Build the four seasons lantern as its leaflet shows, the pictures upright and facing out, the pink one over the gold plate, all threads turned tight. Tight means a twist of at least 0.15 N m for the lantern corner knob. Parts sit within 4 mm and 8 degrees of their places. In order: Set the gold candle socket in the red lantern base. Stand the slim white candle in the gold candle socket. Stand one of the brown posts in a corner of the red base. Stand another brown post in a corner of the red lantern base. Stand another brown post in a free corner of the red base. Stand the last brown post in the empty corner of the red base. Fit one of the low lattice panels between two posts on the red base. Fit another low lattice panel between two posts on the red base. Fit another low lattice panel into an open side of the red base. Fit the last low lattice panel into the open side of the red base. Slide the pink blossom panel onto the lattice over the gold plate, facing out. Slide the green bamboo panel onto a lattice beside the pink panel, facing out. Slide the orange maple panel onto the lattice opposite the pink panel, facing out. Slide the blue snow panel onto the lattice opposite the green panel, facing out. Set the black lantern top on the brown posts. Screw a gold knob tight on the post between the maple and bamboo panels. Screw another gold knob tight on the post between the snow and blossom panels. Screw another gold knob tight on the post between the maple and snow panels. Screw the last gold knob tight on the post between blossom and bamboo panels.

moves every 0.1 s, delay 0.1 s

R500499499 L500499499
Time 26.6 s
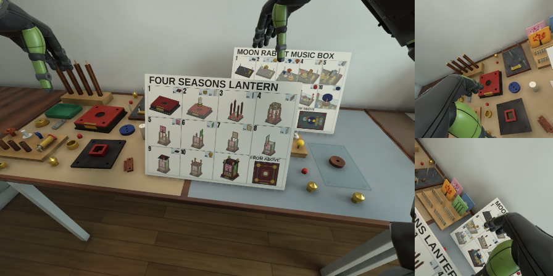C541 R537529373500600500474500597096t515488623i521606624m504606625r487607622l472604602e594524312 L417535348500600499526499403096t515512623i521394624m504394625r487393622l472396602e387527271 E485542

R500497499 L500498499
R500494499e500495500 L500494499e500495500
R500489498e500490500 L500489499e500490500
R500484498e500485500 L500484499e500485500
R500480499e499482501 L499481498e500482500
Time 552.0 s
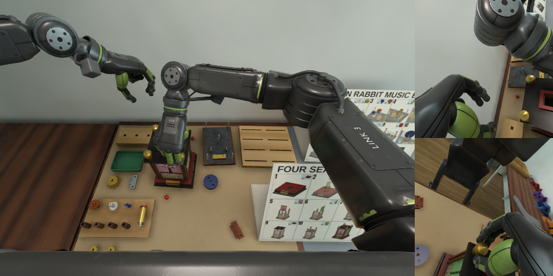C555 R479613318500600500472500404018t515530625i524563625m507562626r490540564l479539558e552558318 L451587354502600500424501436037t515479624i524427626m506428625r490459566l479461560e383524284 E500555

R502499498500553501500t501512497r500500497l501501498
R501499498500553501500r500500497l500500498e545491495
R500499498500547501500e534481496
R500499498500543501500t502512496r500501497l500500498
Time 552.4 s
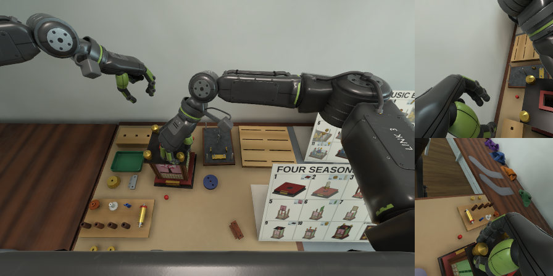C555 R479613318500600500414500449018t514530625i524563625m507563626r490540560l479540555e569557317 L451587354502600500424501436037t515479624i524427626m506428625r490459566l479461560e383524284 E500555

R500499498500540501500e514471498
R501499498500536500500t503513496r500501498l500501498e509479499
R501499498499534500500e507501498 Le501500502
R500499498500535501500t503513497r499501498l500501498e506520497
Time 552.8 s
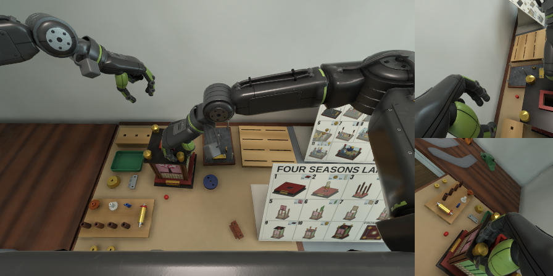C555 R480613318500600500400500508018t514530624i524563625m507562626r490541558l479541553e578548316 L450587354502600500424501436037t515479624i524427626m506428625r490459566l479461560e383524284 E500555

R501499498500538500500
R500499498500540500500
R500499499500544500500r500502499l500501499
R500499499501549500500
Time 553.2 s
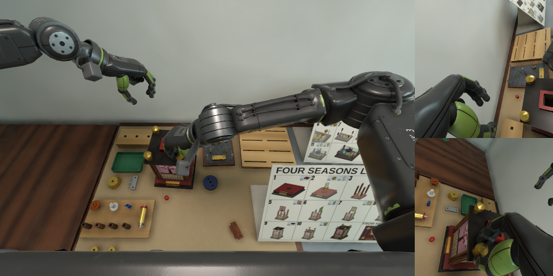C555 R479615318500600499422500562018t515530625i524563625m507563626r490542556l478541551e575558316 L450588354502600500424501436037t515479624i524427626m506428625r490459566l479461560e383525284 E500555

R500499499501553500500e457518506
R500499499500555500500
R500499500500556499500e444512502
R500499499500555499500e446498501
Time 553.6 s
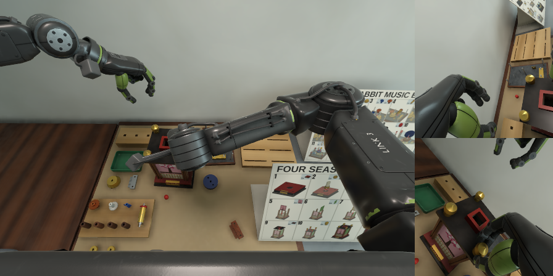C555 R479613318499600500478500598018t515530625i524563625m507563626r490543555l478542551e562563317 L450587354502600500424501436037t515479624i524427626m506428625r490459566l479461560e383524284 E500555

R500499499501543499500t502506498i499497499m500497498e458496499
R501499499500521499500t501500500i500499500m500499500
Rt500498500i500502500m500502500
Rt500496500i500504500m500504500
